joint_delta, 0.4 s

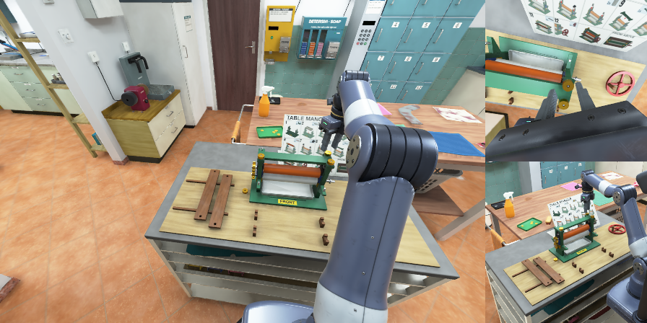R joints 8 42 42 0 96 143, 614 -79 254, -1 0 -100, 48 -88 0, 39. Torso joints 488. Base. Camera 25 164 662, 75 10 -66, 14 -99 0

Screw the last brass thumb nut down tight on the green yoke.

R418470504478527255500 B500500500
